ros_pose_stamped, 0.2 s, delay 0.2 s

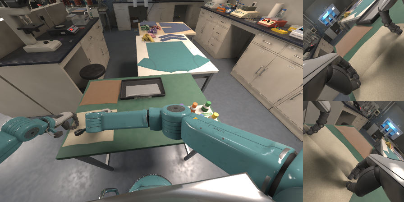R 460 186 814, 0 0 -100, 100 9 0, 11, tips 16 36 122, 20 55 123, 5 69 124. L 468 374 814, 2 0 -100, -99 13 -2, 8, tips 16 -38 122, 21 -53 124, 4 -70 125. Base. Head -8 50. Camera 153 -11 1334, 64 -9 -77, -14 -99 0
right_pose: {position: {x: 0.4598, y: 0.1860, z: 0.8142}, orientation: {x: 0.675, y: 0.738, z: 0.003, w: 0.000}}
right_gripper: {position: 0.0108}
right_thumb: {thumb_x: 0.0159, thumb_y: 0.0361, thumb_z: 0.1223}
right_index: {index_x: 0.0205, index_y: 0.0550, index_z: 0.1232}
right_middle: {middle_x: 0.0045, middle_y: 0.0689, middle_z: 0.1242}
left_pose: {position: {x: 0.4675, y: 0.3742, z: 0.8143}, orientation: {x: -0.659, y: 0.752, z: -0.007, w: 0.005}}
left_gripper: {position: 0.0084}
left_thumb: {thumb_x: 0.0161, thumb_y: -0.0380, thumb_z: 0.1221}
left_index: {index_x: 0.0206, index_y: -0.0527, index_z: 0.1237}
left_middle: {middle_x: 0.0038, middle_y: -0.0702, middle_z: 0.1248}
base: {forward: 0.0000, left: 0.0000, turn_left: 0.000}
head: {pan: -0.139, tilt: 0.872}

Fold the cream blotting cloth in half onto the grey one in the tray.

right_pose: {position: {x: 0.4598, y: 0.1861, z: 0.8122}, orientation: {x: 0.676, y: 0.737, z: 0.001, w: -0.001}}
right_gripper: {position: 0.0000}
right_thumb: {thumb_x: 0.0168, thumb_y: 0.0469, thumb_z: 0.1190}
right_index: {index_x: 0.0205, index_y: 0.0496, index_z: 0.1217}
right_middle: {middle_x: 0.0045, middle_y: 0.0641, middle_z: 0.1231}
left_pose: {position: {x: 0.4646, y: 0.3753, z: 0.8113}, orientation: {x: -0.660, y: 0.751, z: -0.002, w: 0.000}}
left_gripper: {position: 0.0000}
left_thumb: {thumb_x: 0.0170, thumb_y: -0.0465, thumb_z: 0.1194}
left_index: {index_x: 0.0204, index_y: -0.0456, index_z: 0.1207}
left_middle: {middle_x: 0.0038, middle_y: -0.0617, middle_z: 0.1231}
head: {pan: -0.141, tilt: 0.872}
